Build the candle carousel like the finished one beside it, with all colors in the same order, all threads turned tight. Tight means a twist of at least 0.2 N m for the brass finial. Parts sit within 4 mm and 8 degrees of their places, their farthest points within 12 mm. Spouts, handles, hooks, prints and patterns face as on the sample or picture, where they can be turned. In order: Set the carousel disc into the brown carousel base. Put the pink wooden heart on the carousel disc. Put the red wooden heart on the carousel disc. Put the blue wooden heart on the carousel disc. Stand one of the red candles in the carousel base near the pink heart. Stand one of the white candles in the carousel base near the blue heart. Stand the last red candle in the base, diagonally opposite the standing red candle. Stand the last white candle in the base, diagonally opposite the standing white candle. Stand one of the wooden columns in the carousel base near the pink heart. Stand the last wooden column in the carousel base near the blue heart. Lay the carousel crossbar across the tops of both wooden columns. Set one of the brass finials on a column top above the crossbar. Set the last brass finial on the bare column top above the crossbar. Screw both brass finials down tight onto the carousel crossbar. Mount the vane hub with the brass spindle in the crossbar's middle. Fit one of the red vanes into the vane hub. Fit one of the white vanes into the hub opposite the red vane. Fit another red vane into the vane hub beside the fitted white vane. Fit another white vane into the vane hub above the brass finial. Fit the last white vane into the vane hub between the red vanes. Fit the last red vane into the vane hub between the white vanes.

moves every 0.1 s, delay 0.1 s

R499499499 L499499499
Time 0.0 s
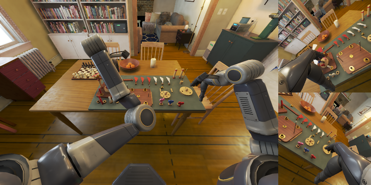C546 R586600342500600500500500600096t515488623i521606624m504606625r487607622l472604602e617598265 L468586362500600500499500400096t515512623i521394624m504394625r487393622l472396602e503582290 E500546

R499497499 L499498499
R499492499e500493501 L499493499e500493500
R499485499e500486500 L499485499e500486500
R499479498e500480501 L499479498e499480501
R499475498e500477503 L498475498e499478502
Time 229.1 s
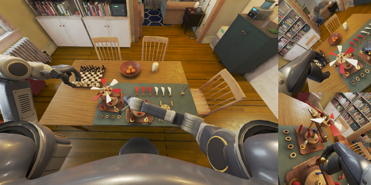C558 R482674325500600504444497583020t514529624i523563625m506564625r490543556l478542551e571626276 L418602325500600500483500402023t515473625i524434625m506434625r490460566l479461559e394608252 E500558

hold
R501500500500521500500e484504497
R501500500500541500500
R501500499500546500500
R501500499500543500500e463496513
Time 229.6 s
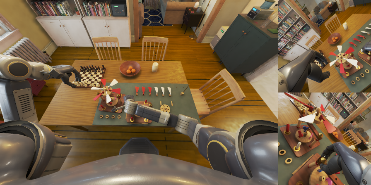C558 R481674326502600503479497598020t513529624i523563625m506564624r490543556l478542551e564627275 L418602325500600500483500402023t515473625i524434625m506434625r490460566l479461559e394608252 E500558

R501500500501540500500
R502500500501538500500t503510498
R502500499500537500500
R501500499500537500500
R501500499500536500500
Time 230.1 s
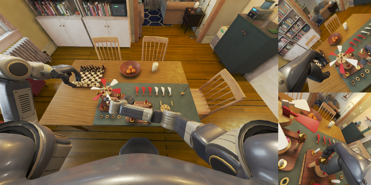C558 R482674326503600502550497586020t514529624i523563625m506563624r490543556l478542551e545624280 L419602325500600500483500402023t515473625i524434625m506434625r490460566l479461559e394608253 E500558

R501500499500535500500
R501500499500534500500e467481507
R501500499500533500500
R502500500500533500500
R501500499500530500500
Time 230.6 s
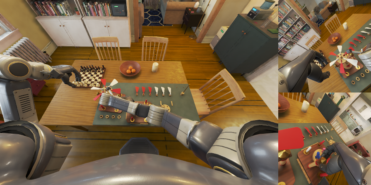C558 R482674326504600499592497538020t514529624i523563625m506563624r490543556l478542551e526615283 L419602325500600500483500402023t515473625i524434625m506434625r490460566l479461559e394608252 E500558

R501500499500518500500
R501500499500506500500
R502500499500501500500
hold
Rt501508499i499495499m500496499
Rt500503500i500498500m500499500
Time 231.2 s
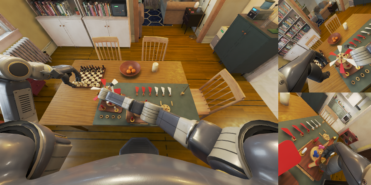C558 R482674326503600498599497516020t514529625i523563625m506564625r490543556l478542551e519610284 L419602325500600500483500402023t515473625i524434625m506434625r490460566l479461559e394608252 E500558

Rt500499500i500501500m500501500
Rt500498500i500502500m500502500
Rt500497500i500504500m500503500
Rt500496500i500504500m500504500
Rt501496499i500504500m500504500r500500503l501498502
Rr500499503l500499503
Ri500502500r500498507l501498506
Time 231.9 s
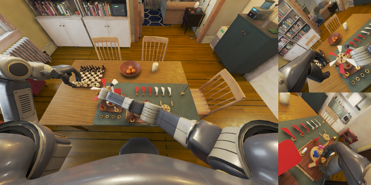C558 R482674326504600498599497516030t514524625i524569625m506569625r490542556l478541552e519610284 L419602325500600500483500402023t515473625i524434625m506434625r490460566l479461559e394608252 E500558

Rm500501500r500499504l500499504
Rl500500502
Rr500500502l500500502
R501498498
R501497498r500500502
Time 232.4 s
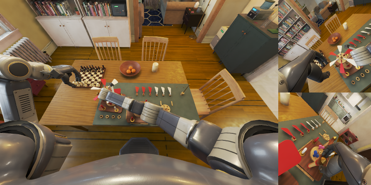C558 R482674326504600498599497516033t515523624i524571625m506571625r490541563l478540558e519610284 L419602325500600500483500402023t515473625i524434625m506434625r490460566l479461559e394608252 E500558

R501496499r500500502l501500501
R501491499
R501486499
R502483499l500500501
R502483499
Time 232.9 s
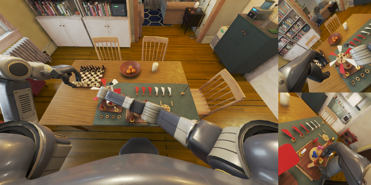C558 R482670326503600498599497516033t515523624i524571625m506571625r490541565l479539559e520610285 L419602325500600500483500402023t515473625i524434625m506434625r490460566l479461559e395608252 E500558

R501489499
hold
hold
R501499499
Rt500499500i500502500m500502500 Lt500504500i500496500m500495500
R501496499e501497505 L501503499t500506500i500493500m500493500
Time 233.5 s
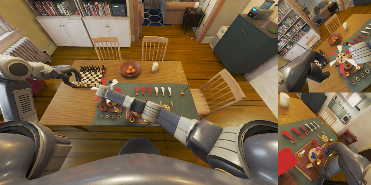C558 R482666326504600498599497516033t515523624i524571625m506571625r490541566l479539560e521610285 L419602325500600500483500402024t515473625i524434625m506434625r490460566l479461559e395608252 E500558

R500492499e503493511 L501506499
R499490499500500501500e506483521 L501507498i500497500
R500487499r500499501e509473530 L501511498
R502478500e509461536 L501521499
R503468499e507452536 L501532499
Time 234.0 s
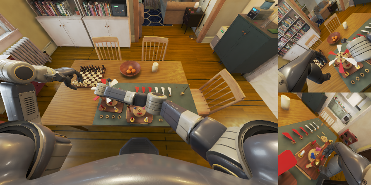C558 R481661326503600499599497516036t515522624i524573625m506572625r490540566l479539560e524603294 L418607325500600500483500401036t515478625i524428625m506428625r490460566l479461559e397611250 E500558

R502458499e504443532 L501541499
R502454499e501441525 L500545499
R502453499e499445517 L500544498
R501457498e498452510 L501540498
R501464498e496462505 L501534499
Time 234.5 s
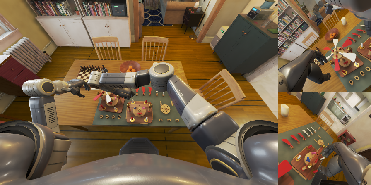C558 R482638326503600499599497516036t515522624i524573625m506572625r490540566l479539560e527575309 L418630325500600500483500402036t515478625i524428625m506428625r490460566l479461559e412624240 E500558

R501472499e497472502 L500527499
R501480499e497479500 L500519499e520508497
R501487499e497487499 L501511499e516506500
L501504499
R501498498 L501501499
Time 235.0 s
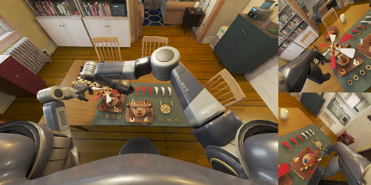C558 R482627326503600498599497516036t515522624i524573625m506572625r490540566l479539560e526560311 L418642325500600500483500402036t515478625i524428625m506428625r490460566l479461559e425630236 E500558

R501499498500500499500
hold
R501500499500500500500
hold
hold
hold
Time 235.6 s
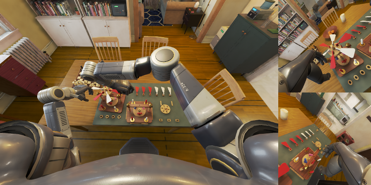C558 R482627326504600498599497516036t515522624i524573625m506572625r490540566l479539560e526560311 L418642325500600500483500401036t515478625i524428625m506428625r490460566l479461559e425631236 E500558

L502498498
hold
hold
L501500499
B504495499
B513484498
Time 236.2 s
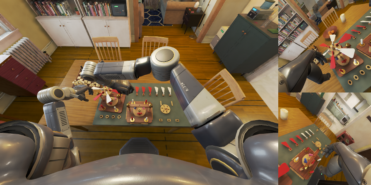C558 R482627326504600498599497516036t515522624i524573625m506572625r490540566l479539560e526560311 L418642325500600500483500401036t515478625i524428625m506428625r490460566l479461559e426631236 E500558

B522472497
B527466496
B527466496
L503499501500500500500 B521474497
B511487498
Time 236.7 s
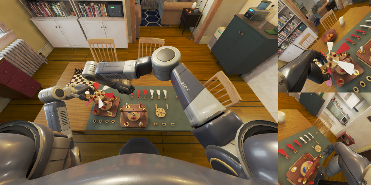C558 R482627326503600498599497516036t515522624i524573625m506573625r490540566l479539560e526560311 L419642325500600500483499402036t515478625i524428625m506428625r490460566l479461559e425631236 E500558

hold
hold
hold
hold
hold
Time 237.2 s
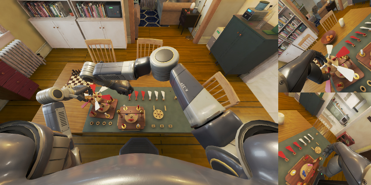C558 R482626325504600499599496516036t515522624i524573625m506573625r490540566l479539560e528560312 L418642325501600500483501401036t515478625i524428625m506428625r490460566l479461559e428631237 E500558

hold
hold
hold
hold
R500499498
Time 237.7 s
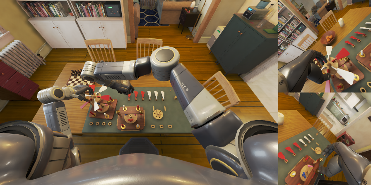C558 R481627325503600498599497516036t515522624i524573625m506573625r490540566l479539560e525560310 L418642325500600500483500402036t515478625i524428625m506428625r490460566l479461559e425631235 E500558

B493500500
B479501500
B466502500
B462503500
B469502500
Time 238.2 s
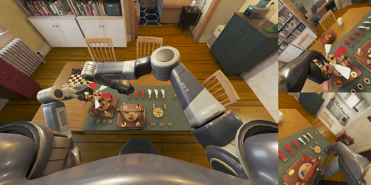C559 R482627324504600497599497516036t515522624i524573625m506573625r490540566l479539560e526559307 L418642323500600499483499402036t515478625i524428625m506428625r490460566l479461559e426630232 E500558

B484501500
hold
hold
L503503510
hold
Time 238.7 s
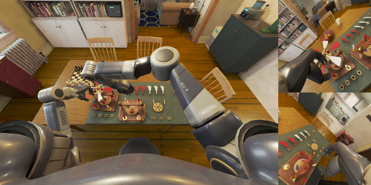C558 R482627327504600498599497516036t515522624i524573625m506573625r490540566l479539560e526560312 L418642326500600500483500402036t515478625i524428625m506428625r490460566l479461559e425630238 E500558

hold
hold
hold
hold
hold
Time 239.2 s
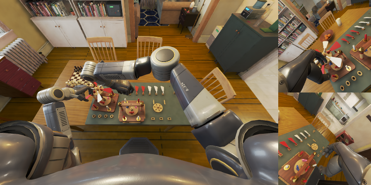C558 R482626326504600498599497516036t515522624i524573625m506573625r490540566l479539560e526560312 L418641326500600500483500401036t515478625i524428625m506428625r490460566l479461559e426631237 E500558

R503498501500497500500 L504497501500505500500
R505496498500493500500e505488501 L508493499500510500500
R508499497500487501500e507480502 L514495498500514500500
R511505498500483501500e510481503 L520499498501517500500
R514509500500482500500e514487504 L523504500501519500500
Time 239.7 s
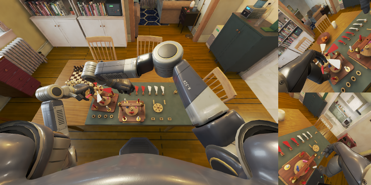C558 R483626326503600498596497527036t515522624i524573625m506573625r490540566l479539560e528554311 L421640325500600500470500405036t515478625i524428625m506428625r490460566l479461559e421629237 E500558

R514512501500481500500e514492504 L525507501500519500500
R513513501500481500500 L525509502500519500500
R512513501500481501500 L524509501500519500500
R511513499500481501500 L523509500500519500500
R512513499500482500500 L523509500500519500500
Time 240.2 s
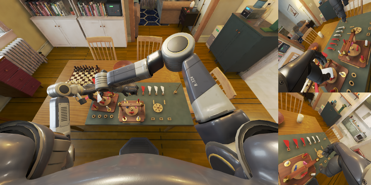C558 R490633327503600499581498559036t515522624i524573625m506573625r490540566l479539560e536551313 L434644326500600500438500421036t515478625i524428625m506428625r490460566l479461559e419628239 E500558

R512513499500482500500 L524510500500518500500
R512513500500481501500 L524511501500518500500
R512513500499481501500 L524511501500519500500
R511513500500482500500 L523510501500519500500
R511513500500482500500 L523510500501519500500
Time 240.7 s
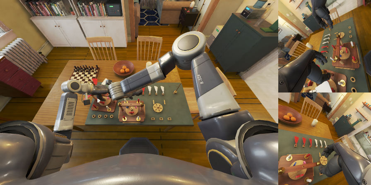C558 R496641327503600499555499583036t515522624i524573625m506573625r490540566l479539560e545551316 L446650327500600499415499448036t515478625i524428625m506428625r490460566l479461559e415626246 E500558

R511513500500481501500 L523511500501519499500e492493517
R511513500500481501500 L522512500500518500500
R511514500500482501500 L521513500500518500500
R511514500500482501500 L521514500500519500500
R511514500500481500500e525510500 L519514500500519500500
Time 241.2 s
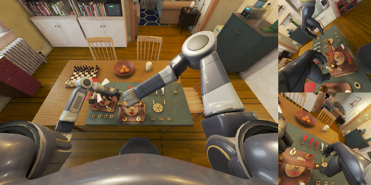C558 R501648328502600500523500597036t515522624i524573625m506573625r490540566l479539560e555552316 L458657328500600500402500481036t515478625i524428625m506428625r490460566l479461559e412623255 E500558

R511514500500481500500e530513500 L514513500500519500500
R511514499500482501500e535517498 L510512500500518500500
R510514499500482501500e536521496 L505509499501513500500
R509516499500481501500e536522493 L502507498500508499500e500501504
R508513501500481501500e531516492 L500503499500504500500e499497505
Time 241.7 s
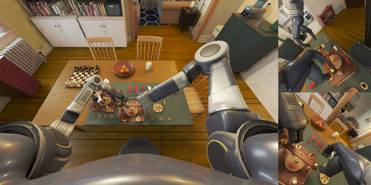C558 R506657328501600500487500599036t515522624i524573625m506573625r490540566l479539560e571559315 L464664328500600500401500514036t515478625i524428625m506428625r490460566l479461559e411620265 E500558

R507514500500482500500e527515491
R505512500500482501500e524511491
R503510499500483501500e522510491
R502507499500489500500e515510493
R501505499500495500500e505506497
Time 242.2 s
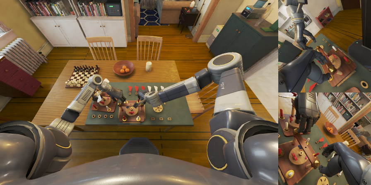C558 R509664328501600500454500589036t515522624i524573625m506573625r490540566l479539560e585567310 L464665328500600500402500518036t515478625i524428625m506428625r490460566l479461559e411619266 E500558

Re499501500
R500501499
hold
hold
hold
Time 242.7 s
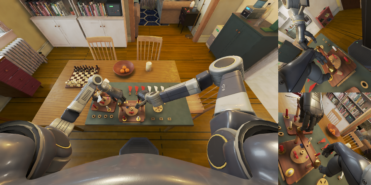C558 R509665328501600500450500587036t515522624i524573625m506573625r490540566l479539560e586568310 L464665328500600500402500518036t515478625i524428625m506428625r490460566l479461559e411619266 E500558

hold
hold
R500500498 L500500498
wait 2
R500499499
hold
R500504498t500501500i500499500r500500499 L500504498t500499500i500501500m500501500
R500513496500500501500t501506500i500497500m500497500r500501498l500500498 L500512495
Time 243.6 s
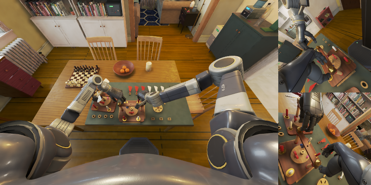C558 R509665328501600500450500587036t515522624i524573625m506573625r490540566l479539560e586568310 L464666328500600500402500518036t515478625i524428625m506428625r490460566l479461559e411619266 E500558

R500518495t500501500i500499500m501500500r500501500l500500499 L500517495
R500517497t500505500i500498500m500497500r500500499 L500517497
R500512498t500497500i500501500m500500501r500500501l501500501e496508500 L500513498501495499500
Re497502501 L500506499501487499500
Rm500501500 L500500499500481500500
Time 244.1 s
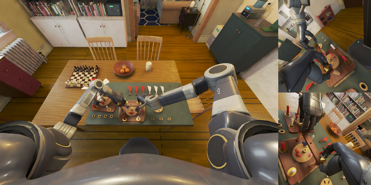C558 R509673327500600500450500587031t515524624i524571625m506571626r490540566l479539559e586576308 L464674327501600500401501512034t515477625i524428625m506428625r490460566l479461559e413622262 E500558

L500498498500479500500
L501499499500484500500
hold
L500499499500498501500
L500499499
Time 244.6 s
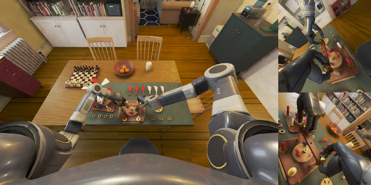C558 R509673327500600500450500587034t515522624i524572625m506571625r490541566l479539560e586576309 L464673327500600500401500486034t515477625i524428625m506428625r490460566l479461559e417626254 E500558

hold
Rt500504500i500496500m500495500 Lt500495500i500504500m500504500
hold
Ri500496500m500495500 Lt500495500i500504500m500504500
Rt500503500i500496500m500495500 L500500499t500495500i500504500m500504500
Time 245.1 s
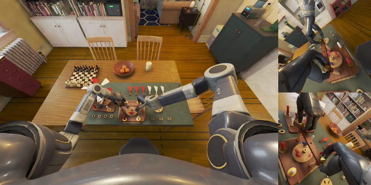C558 R509673327500600500450500587027t515526624i524568625m506567625r490541566l479539560e586576309 L464673327500600500401500486026t515473625i524432625m506432625r490460566l479461559e417626253 E500558

Ri500496500m500495500 Lt500500499i500504500m500504500
Rt500503500i500495500m500499500 Lt500501499i500504500m500504500
Rt500498500i500495500 Lt500501500i500504500m500499500
Ri500495500 Lt500497500i499500500m500501500
Rt500503500i500499500m500497499 Lt501492499i499502499m500503499r500500499l500500499
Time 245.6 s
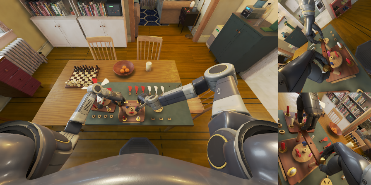C558 R509673327500600500450500587023t515526624i524563626m506565626r490541566l479539560e586576309 L464673327500600500401500486023t515473624i524437626m506435625r490460566l479461559e417626253 E500558

Rt500509498i499497498m500495498r500500498l500500498 Lt501491498r500500497l500500497
Rt501510498m500495498r500500497 Lt500494499i500503499
R501500499t501507499r500500497l500500497 Lt500494498i500504499m500504498r500500497l501500497
Rr500500497 Lr499500497
Rr500500497l501500498 Lt500493498i499504499m500504499l500499498
R500499499500508500500t500507498i499496499r500500497l501501498 L501499499500508500500r500500497l500500498
